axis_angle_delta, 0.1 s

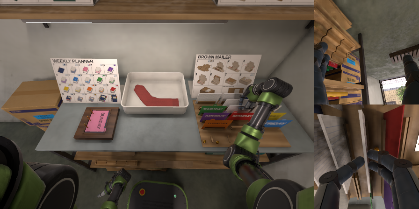R 606 -453 910, 0 0 -100, -100 -10 0, 4, tips 0 -12 145, 12 10 147, -12 9 147. L 159 365 461, 9 49 -87, -89 44 16, 126, tips 0 75 145, 12 -74 147, -12 -74 147. Base. Head 6 53. Camera 106 6 1522, 60 6 -80, 10 -100 0

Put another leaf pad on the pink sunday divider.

right position: 0.0 -0.1 0.0; rotation: 0.44 0.89 0.08 0.1; gripper: 0.0; thumb: 0.0 0.4 0.0; index: 0.0 -0.5 0.0; middle: 0.0 -0.5 0.0
left position: 0.0 0.0 0.0; rotation: -0.99 -0.11 -0.03 0.1
base: 0.0 0.0 0.0
head: -0.1 0.0
